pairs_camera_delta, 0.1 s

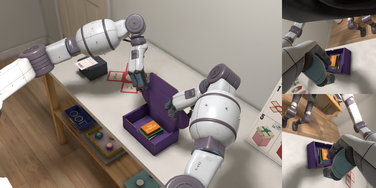R 159 81 1249, 0 50 87, -100 0 0, 34, tips 22 30 153, 29 86 154, 6 82 154. L 10 -41 1385, 33 76 56, 20 -64 75, 33, tips 22 -29 153, 29 -84 154, 6 -81 155. Base. Camera 1034, 0 -76 -64

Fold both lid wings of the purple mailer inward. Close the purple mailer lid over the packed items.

R: position x=-4 y=+2 z=-4 rotation rx=+0.5 ry=+4.5 rz=+3.2 grip=-7 thumb thumb_x=-1 thumb_y=+4 thumb_z=+0 index index_x=+0 index_y=-3 index_z=+0 middle middle_x=+0 middle_y=-5 middle_z=+0 | L: position x=-6 y=+1 z=-3 rotation rx=+0.0 ry=-3.9 rz=-3.9 grip=-8 thumb thumb_x=+0 thumb_y=-4 thumb_z=+0 index index_x=+0 index_y=+4 index_z=+0 middle middle_x=+0 middle_y=+6 middle_z=+0 | base forward=+0 left=+0 turn_left=+0.0
